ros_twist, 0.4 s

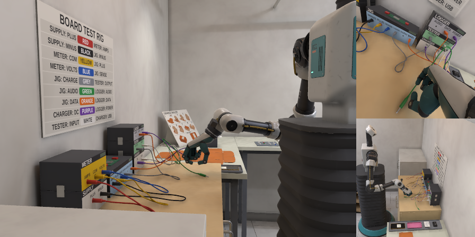R 396 -344 911, 5 16 -99, 96 -29 0, 9, tips 18 30 106, 18 64 108, 6 43 74, -10 40 66, -22 39 60. Base. Camera 438 842 1198, 2 -100 -8, -100 -2 -1

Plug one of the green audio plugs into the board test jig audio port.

twist: {linear: {x: -0.009, y: 0.018, z: -0.005}, angular: {x: 0.14, y: 0.00, z: 0.98}}
gripper: {position: 0.009}
thumb: {thumb_x: 0.000, thumb_y: 0.000, thumb_z: 0.000}
index: {index_x: 0.000, index_y: 0.000, index_z: 0.000}
middle: {middle_x: 0.000, middle_y: 0.000, middle_z: 0.000}
ring: {ring_x: 0.000, ring_y: 0.000, ring_z: 0.000}
little: {little_x: 0.000, little_y: 0.000, little_z: 0.000}
cmd_vel: {linear: {x: 0.000, y: 0.000}, angular: {z: 0.000}}
